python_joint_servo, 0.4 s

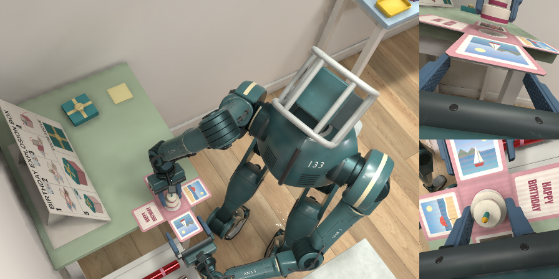R joints 136 -10 147 133 84 49 19, 333 -281 841, 16 30 -94, 89 -45 1, 48. L joints 39 -6 -57 48 -57 72 -103, 368 -201 765, -45 -89 0, -89 45 0, 110. Torso joints 306. Base. Camera 852 41 2285, -47 -20 -86, -53 84 9
right.servo_j([2.377, -0.169, 2.567, 2.326, 1.467, 0.848, 0.325])
right.gripper.move(0.048)
left.servo_j([0.673, -0.101, -0.993, 0.837, -0.989, 1.264, -1.803])
left.gripper.move(0.110)
torso.move(0.306)
base.move(0.000, 0.000, 0.000)

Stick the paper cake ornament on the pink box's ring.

right.servo_j([2.303, -0.191, 2.568, 2.319, 1.543, 0.875, 0.269])
right.gripper.move(0.042)
left.servo_j([0.666, -0.159, -1.010, 0.811, -1.006, 1.222, -1.806])
